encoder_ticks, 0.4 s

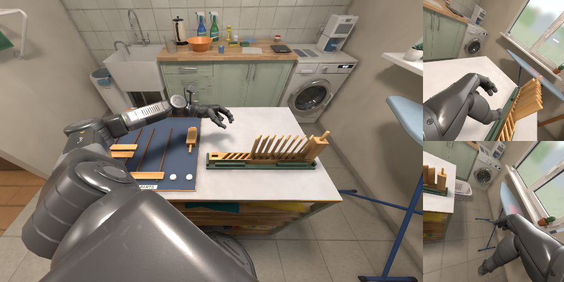R joints 3 81 46 119 89 -103 23, 317 -439 1193, 0 0 -100, 100 0 0, 96, tips 15 -12 123, 21 106 124, 4 106 125, -13 107 122, -28 104 102. L joints 28 69 -34 96 131 -38 11, 478 268 999, -4 -92 -40, -100 1 7, 39, tips 15 -20 125, 24 -74 126, 6 -74 126, -10 -41 66, -22 -40 59. Torso joints 323. Base. Head 36 48. Camera 64 46 1412, 53 39 -75, 59 -81 -1
2085,2965,2576,3402,3056,871,2306,96,15,-12,123,21,106,124,4,106,125,-13,107,122,-28,104,102,2362,2837,1659,3143,3539,1616,2171,39,15,-20,125,24,-74,126,6,-74,126,-10,-41,66,-22,-40,59,323,0,0,2048,2457,2593

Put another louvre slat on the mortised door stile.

2085,2965,2577,3402,3056,871,2306,96,15,-12,123,21,106,124,4,106,125,-13,107,122,-28,104,102,2281,3032,1687,3157,3558,1639,2149,39,15,-20,125,23,-74,125,6,-74,126,-10,-40,66,-21,-40,58,323,0,0,2048,2458,2593
